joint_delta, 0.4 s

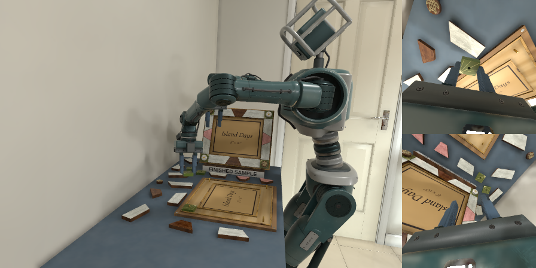R joints 97 28 -91 97 -83 91 -64, 457 -86 239, 0 0 -100, 73 68 0, 54. L joints 94 25 -118 82 -85 73 -3, 502 163 80, -5 15 -99, -86 -51 -4, 39. Torso joints 427. Base. Camera 179 1204 430, 25 -95 -18, -97 -26 4

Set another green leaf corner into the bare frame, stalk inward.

R502500501499502502500500 L495442506531559499960491 T498 B500500500
